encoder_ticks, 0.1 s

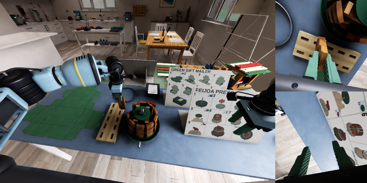R joints 123 74 -96 118 -87 91 -34, 419 -375 220, 0 -1 -100, 98 -22 0, 48. L joints 114 32 -91 88 -90 88 -25, 550 158 187, 0 -1 -100, -99 -14 0, 13. Torso joints 430. Base. Camera 184 10 587, 73 9 -67, 12 -99 0
3449,2890,953,3387,1059,3087,1662,48,3342,2407,1011,3054,1022,3053,1763,13,430,0,0,2048

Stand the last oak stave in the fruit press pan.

3450,2890,953,3387,1059,3088,1662,48,3345,2387,1018,3083,1026,3062,2090,0,430,0,0,2048
